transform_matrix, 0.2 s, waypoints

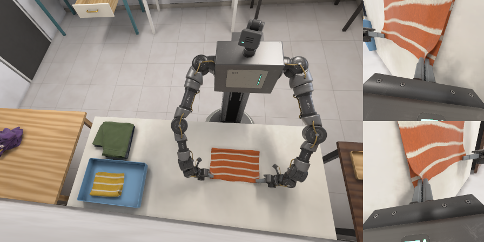R 625 -158 827, -1 71 -71, -8 70 71, 2. L 623 150 827, 1 -71 -70, 6 70 -71, 2. Base. Camera 879 -155 2270, -41 -16 -90, -13 98 -12
right matrix: -0.997 -0.075 -0.014 0.625 -0.063 0.704 0.708 -0.158 -0.043 0.707 -0.706 0.827; gripper: 0.002
left matrix: -0.998 0.056 0.014 0.623 0.029 0.699 -0.715 0.150 -0.050 -0.713 -0.699 0.827; gripper: 0.002
base: 0.000 0.000 0.000

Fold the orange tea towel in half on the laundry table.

right matrix: -0.998 -0.063 -0.014 0.627 -0.055 0.710 0.702 -0.157 -0.034 0.701 -0.712 0.823; gripper: 0.000
left matrix: -0.999 0.042 0.014 0.626 0.019 0.704 -0.710 0.150 -0.040 -0.709 -0.704 0.822; gripper: 0.000
